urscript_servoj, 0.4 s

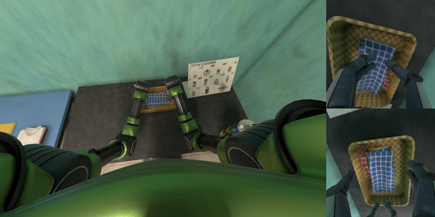R joints -16 10 104 -13 -70 -163, 586 -102 146, 9 0 -100, -100 1 -9, 118, tips 0 -68 146, 12 67 147, -12 66 147. L joints -18 12 93 -20 -64 -152, 606 90 102, 10 1 -100, 99 13 10, 20, tips 0 19 146, 12 -18 146, -12 -18 147. Torso joints 683. Base. Camera 96 -6 867, 43 -5 -90, -11 -99 0
servoj([-0.2823, 0.1719, 1.8089, -0.2207, -1.2245, -2.8525]) # right
rq_move(17) # right
set_thumb([0.000, -0.068, 0.146]) # right
set_index([0.012, 0.067, 0.147]) # right
set_middle([-0.012, 0.066, 0.147]) # right
servoj([-0.3178, 0.2068, 1.6287, -0.3495, -1.1145, -2.6509]) # left
rq_move(214) # left
set_thumb([0.000, 0.019, 0.146]) # left
set_index([0.012, -0.018, 0.146]) # left
set_middle([-0.012, -0.018, 0.147]) # left
set_torso([0.683])
set_base([0.000, 0.000, 0.0000])

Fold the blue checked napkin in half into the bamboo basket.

servoj([-0.3055, 0.0310, 2.0670, -0.2186, -1.3893, -2.8654]) # right
rq_move(0) # right
set_thumb([0.000, -0.074, 0.146]) # right
set_index([0.012, 0.074, 0.147]) # right
set_middle([-0.012, 0.074, 0.147]) # right
servoj([-0.3599, 0.1737, 1.6071, -0.4729, -1.2216, -2.4068]) # left
